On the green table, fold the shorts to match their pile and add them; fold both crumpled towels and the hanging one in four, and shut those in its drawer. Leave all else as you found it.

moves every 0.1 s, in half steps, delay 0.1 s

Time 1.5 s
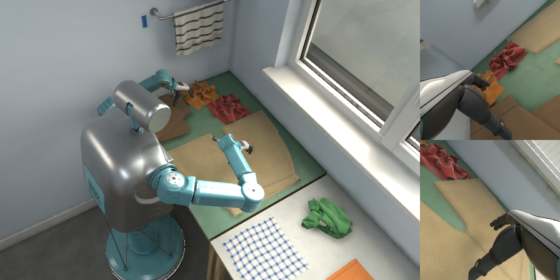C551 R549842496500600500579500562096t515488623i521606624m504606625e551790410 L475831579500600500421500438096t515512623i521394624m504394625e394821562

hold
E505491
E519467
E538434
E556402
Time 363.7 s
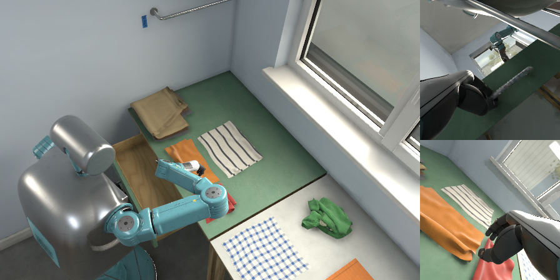C551 R495832460517598510584480551032t515523624i521570625m504570625e516769393 L398884467587539529463592487000t516457623i522449625m505454622e328831488

L478500487i498510496
L478500487t502489496
L478500487
L481500488i499510496
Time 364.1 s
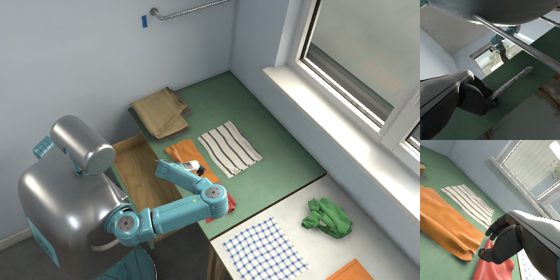C551 R495832460517598510584480551032t515523624i521570625m504570625e516769393 L394884464587539529463592487000t516457623i521448625m504454623e326831486

L488500492
Li499509496
L496500498
hold
hold
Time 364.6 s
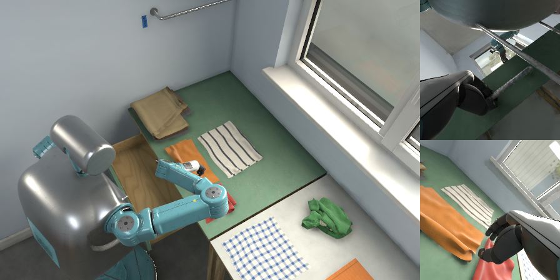C551 R495832460517598510584480551032t515523624i521570625m504570625e516770393 L393884463587539529463592487000t516457623i522448625m504454623e325831486

L490500495t502490496
L484500491
L478498487e482498489
L478498487e481498488
L478500487e485498489
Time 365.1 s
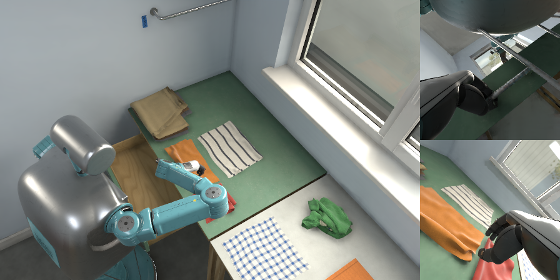C551 R495832460517598510584480551032t515523624i521570625m504570625e516769393 L390884461587539529463592487000t516457623i522448625m504454623e323831484

L480500486t502489496i498509497
L480500486
L478500487i499509497
L478500487
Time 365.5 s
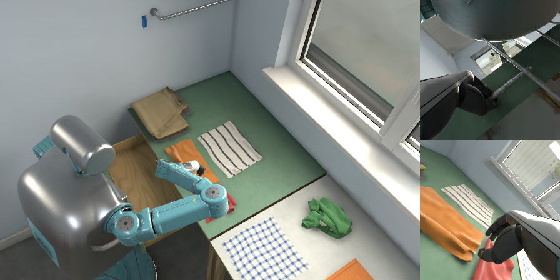C551 R495832460517598510584480551032t515523624i521570625m504570625e516769393 L386884459587539529463592487000t516457623i520447626m504453623e321831482

L479500489
L488500492
hold
hold
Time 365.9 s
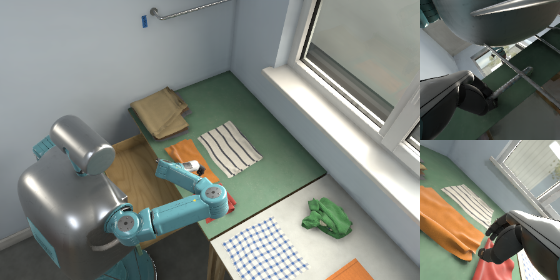C551 R495832460517598510584480551032t515523624i521570625m504570625e516769393 L383884457587539529463592487000t516457623i521447626m504453623e320831481

Rt500497500i500503500m500503500 L499498499t502492497i499507497
Rt500491500i500509500m500509500 Lt501497499i500503499
Rt500487500i500513500m500513500 L499496499t500501500i500499500
Ri500510500 L499494499t500501500i500498500m500498500
Lt500501500i500498500m500497500
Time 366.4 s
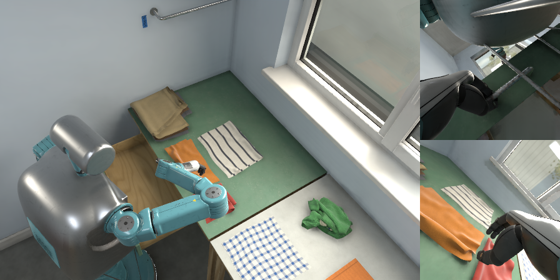C551 R495832460517598510584480551052t515514624i521580625m504580626e516769393 L383884457587539529463592487000t516460624i522447626m504454623e320831482

L497496500t500501499i500497500m500496500
L496496498t500504499i500493500m500492501
L492496497t500512500i500488500m500485502e489496496
R500500500500498500500 L481496493t500520500i500485500m500486501e478494490
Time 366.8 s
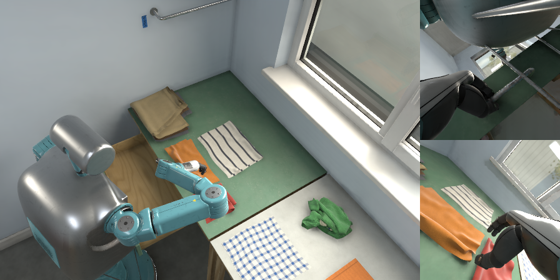C551 R495832460517598510584480551059t515510624i521583625m504584625e516769393 L383883457588539529463592488005t516464623i521442626m504447623e319830482

R500500503500496500500 L465494491t500524500i500483500m500485501
R501500504500492500500 L458486489t499520500i500483500m500484501
R502500506500488500500 L459474493t499510501i500487500m500484501
R505500506499482501500 L475452498500502506500t500503501m500487501
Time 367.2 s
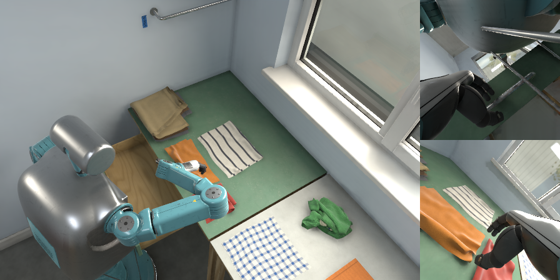C551 R495832460517598511581480555059t515510624i521583625m504584625e517769391 L375881455587539529463592487050t515489624i522421626m504427625e314828481

R507500507499478501500 L493432507498504513500m500493500
R506498510500474503500 L505416512495506518500
R508498512500470503500 L511416512493508519500
R511500512499470501500e506490468 L518434514495508518500m500499500
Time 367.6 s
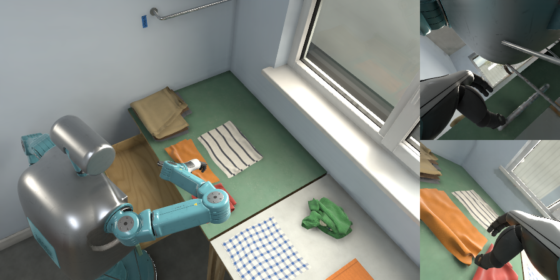C551 R496832462513598513571482568059t515510624i521583625m504584625e519769385 L374866456583549525453587486058t515490625i522416626m504417625e305811490

R511502512499472501500 L525458513496508514500
R509500516499472501500 L542474517498508510500
R510500518498474504500 L557482519498508507500
R512502519497474503500 L574486523498508507500
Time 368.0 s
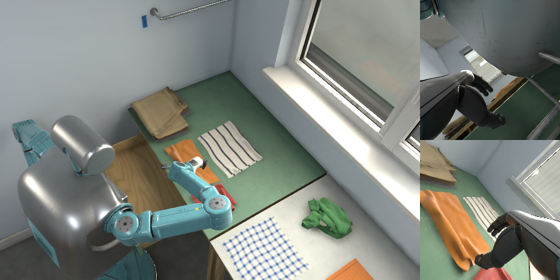C551 R498832466510599514555483582059t515510624i521583625m504584625e520767380 L381858459579558519443581487059t515490625i522416626m504416625e303801494

R511504522497474503500 L582488523498508507500
R511504522497474503500 L588490524497508508500
R511504522497476503500 L589490522498508510500
R511504522497476503500e497488508 L589486522499508508500t499494500
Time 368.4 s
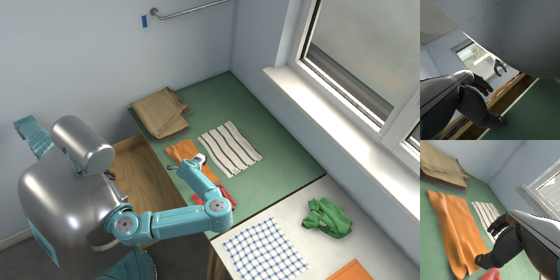C551 R500833470505599512539487591059t515510624i521583625m504584625e520766379 L397856464576564513437577489063t516495625i522416626m504416625e307802498

R509504522497476503500e496486511 L581484522499510508500t499493500
R506502519497478500500e496488511 L573484519499514511500t499492500
R506504519497478500500e496488511 L571484517499516514500
R506506519499478501500 L570482516499520517500
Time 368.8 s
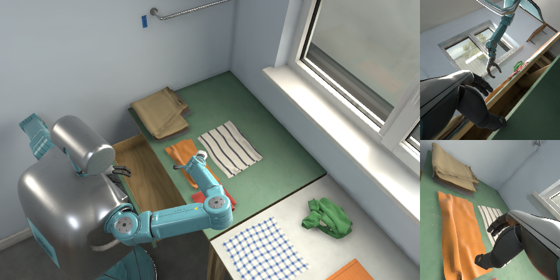C551 R502834474503599510523489597059t515510624i521583625m504584625e519763381 L414853468571570507431572494058t515490625i522416626m504416625e312802502

R506506519499478501500 L566480514500522518500t500501500e542488532
R506504519497480500500 L564478512502524520500e551482540
R504504520497480500500 L564480512502526520500e563476543
R506506519497480500500 L564482512502528520500e575462548
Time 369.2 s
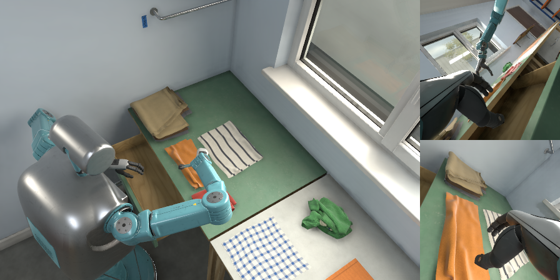C551 R503835478501600509508491599059t515510624i521583625m504584625e518761386 L428849470561579496421561507057t515489625i522416626m504416625e323799510

R504506520499480501500 L564482512502528520500
R503506519499480501500 L563482514503528521500
R503508519499480499500 L561486515504526520500
R502506520499480499500 L558488518506526519500
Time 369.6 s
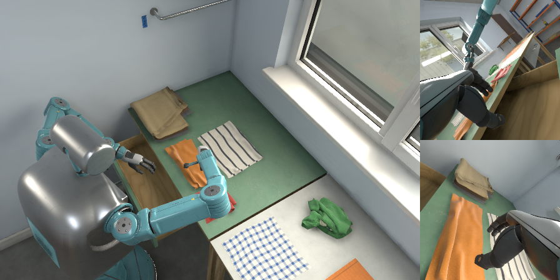C551 R504836482499600507493493600059t515510624i521583625m504584625e516762390 L441846473547587486417549525058t515489625i522416626m504416625e343786520

R500508518497482500500 L557492516506524519500
R500508518497482500500 L557494519507522517500
R497510518499482499500 L556496518508522515500
R496510520499482499500 L553498517509522513500
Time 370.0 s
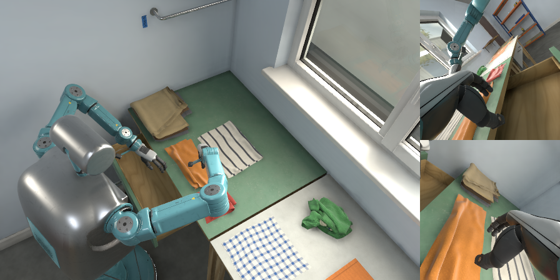C551 R503838486499600505479495598059t515510624i521583625m504584625e516768394 L452845476533593483417537542058t515489625i522416626m504416625e364771521

R496510520499484499500 L553500517510524515500
R497512521497484500500 L553500517510524515500
R497514521497484500500 L551500516512524513500e575474471
R494514521499484499500 L550500517512522513500
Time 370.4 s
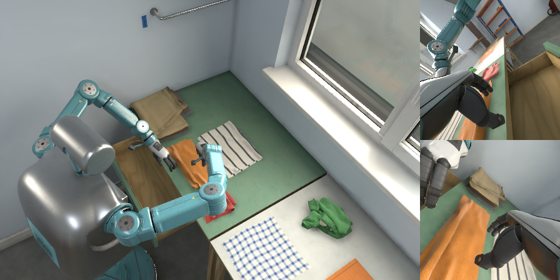C551 R503840491499600503468497595059t515510624i521583625m504584625e514774399 L463845480520597485423525558058t515489625i522416626m504416625e381763516

R494514521499484499500 L548502518512524513500
R494514521499484499500 L547504517513524512500
R493516519497486500500 L546504516513524512500e564520464
R493516519497488500500 L543504515513524512500e555528465
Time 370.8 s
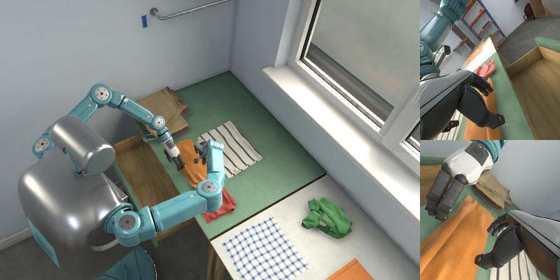C551 R501844495499600502457498590059t515510624i521583625m504584625e511779405 L473846484509599491433512573058t515489625i522416626m504416625e396764508

R492514518499488499500 L537506515512522511500e549532465
R494512514499490499500 L530506513511516506500e543528470
R495508512499494499500 L522504510510512505500e530522476
hold
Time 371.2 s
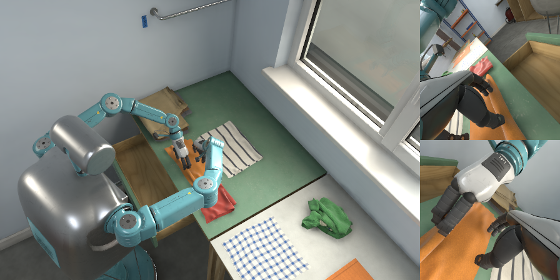C551 R500846498500600500450500586059t515510624i521583625m504584625e507782410 L480847488501600499444502583058t515489625i522416626m504416625e405770502

L504500502501502501500
hold
hold
hold
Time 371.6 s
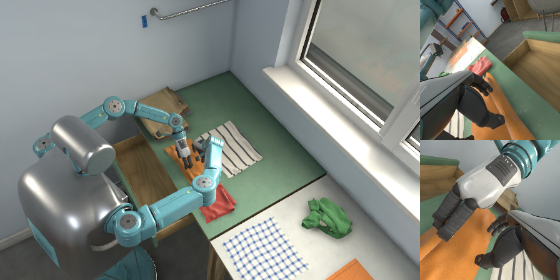C551 R500847499500600500449500586059t515510624i521583625m504584625e507782411 L480847488500600500445500584058t515489625i522416626m504416625e406771501

hold
hold
R501500499
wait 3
R500504500 L500504500
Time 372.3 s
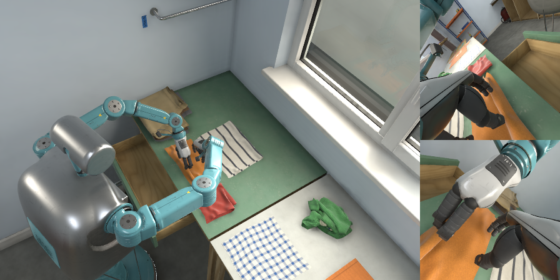C551 R500847498500600500449500586059t515510624i521583625m504584625e507782410 L480847488500600500445500584058t515489625i522416626m504416625e406770501

R500510500 L500510500
R500516500 L499518499e497518503
R500522500 L500522500e497524503
R500524500 L500524500e499524501
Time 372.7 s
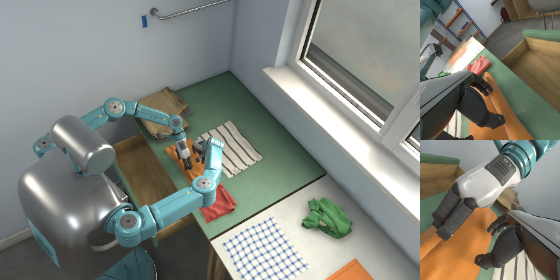C551 R500850498500600500449500586059t515510624i521583625m504584625e506784411 L480850488500600500445500584058t515489625i522416626m504416625e406774502

R500524500 L500524500e500524500
R500518500 L500518500e499520499
R497512500 L499514501e497516500
hold
